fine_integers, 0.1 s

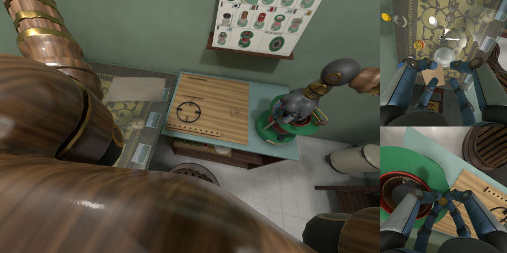R 556 -287 989, 0 0 -100, 12 99 0, 18, tips 0 -20 177, 17 0 178, 3 17 178, -20 3 178. L -8 732 1211, 0 1 -100, 93 -37 0, 50, tips 0 35 179, 35 0 178, 0 -34 179, -35 0 179. Base. Camera 91 24 1556, 39 16 -91, 37 -93 0
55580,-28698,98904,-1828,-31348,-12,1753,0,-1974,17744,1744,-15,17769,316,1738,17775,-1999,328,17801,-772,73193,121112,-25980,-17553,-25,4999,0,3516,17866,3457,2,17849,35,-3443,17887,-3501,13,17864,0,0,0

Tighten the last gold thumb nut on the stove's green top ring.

55682,-28864,99023,-8180,-30312,4,274,0,237,16346,-1458,112,15517,-223,-1465,15518,1402,-216,15451,-781,73165,121115,-25981,-17557,-31,5015,0,3523,17868,3486,2,17860,28,-3460,17896,-3436,57,17907,7,-22,-7
